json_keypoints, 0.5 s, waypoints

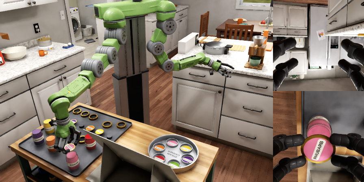R 473 -686 128, 0 0 -100, -54 84 0, 32, tips 18 -26 130, 18 22 129, -18 26 131, -18 -27 131. L 329 634 125, 77 54 -35, -57 82 0, 67, tips 18 42 147, 18 -42 147, -18 -42 147, -18 42 147. Base. Camera 1420 -846 883, -77 44 -46, 52 85 -5
{"right": {"points": [473.5, -686.3, 248.3, 487.4, -708.3, 128.3, 459.4, -664.4, 128.3], "thumb": [18.4, -25.6, 129.7], "index": [18.4, 22.5, 129.3], "middle": [-18.4, 26.2, 130.5], "ring": [-18.4, -26.9, 130.7]}, "left": {"points": [237.1, 569.7, 166.7, 304.1, 670.2, 125.2, 354.2, 598.6, 124.9], "thumb": [18.4, 41.6, 147.0], "index": [18.4, -41.8, 146.8], "middle": [-18.4, -41.8, 146.8], "ring": [-18.4, 41.8, 146.8]}, "base": [0.0, 0.0, 0.000]}

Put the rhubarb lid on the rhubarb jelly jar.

{"right": {"points": [473.2, -685.8, 226.9, 487.0, -707.6, 106.9, 459.4, -664.4, 106.9], "thumb": [18.4, -25.9, 129.6], "index": [18.4, 21.5, 129.3], "middle": [-18.4, 23.2, 129.5], "ring": [-18.4, -22.9, 129.5]}, "left": {"points": [236.8, 569.4, 144.9, 303.6, 670.0, 103.4, 354.0, 598.3, 103.2], "thumb": [18.4, 42.2, 147.0], "index": [18.4, -41.9, 146.9], "middle": [-18.4, -41.9, 146.9], "ring": [-18.4, 41.9, 146.8]}}
